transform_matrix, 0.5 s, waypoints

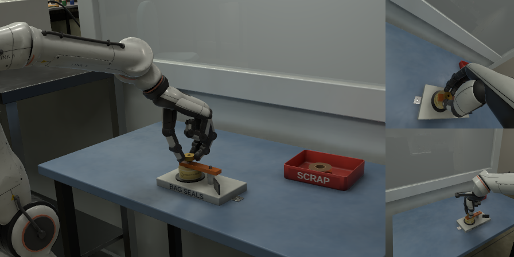R 517 -5 87, 1 1 -100, 94 -34 0, 18, tips 21 48 176, 34 87 177, 8 87 177, -14 61 79, -31 60 72. Base. Camera -379 -959 569, 66 69 -30, 71 -70 -5
matrix: 0.339 0.941 0.005 0.517 0.941 -0.339 0.008 -0.005 0.010 0.002 -1.000 0.087; gripper: 0.018; thumb: 0.021 0.048 0.176; index: 0.034 0.087 0.177; middle: 0.008 0.087 0.177; ring: -0.014 0.061 0.079; little: -0.031 0.060 0.072
base: 0.000 0.000 0.000

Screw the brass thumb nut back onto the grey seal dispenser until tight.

matrix: 0.886 0.464 0.002 0.518 0.464 -0.886 -0.003 -0.006 0.000 0.004 -1.000 0.087; gripper: 0.003; thumb: 0.023 0.068 0.169; index: 0.032 0.078 0.174; middle: 0.008 0.077 0.173; ring: -0.014 0.062 0.079
